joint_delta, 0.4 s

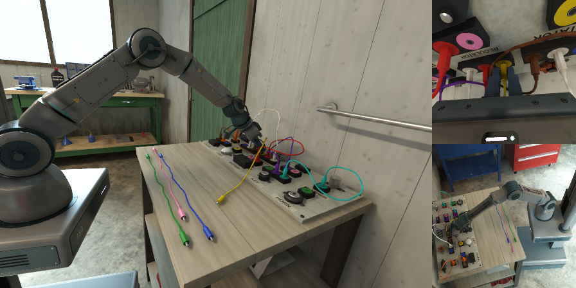R joints -22 44 -6 79 -26 21 41, 777 190 53, 64 -1 -77, 2 100 0, 11. Torso joints 387. Base. Camera 386 -521 318, 24 92 -31, 97 -24 7

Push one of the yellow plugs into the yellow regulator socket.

R501516498496501494502489 B500500500
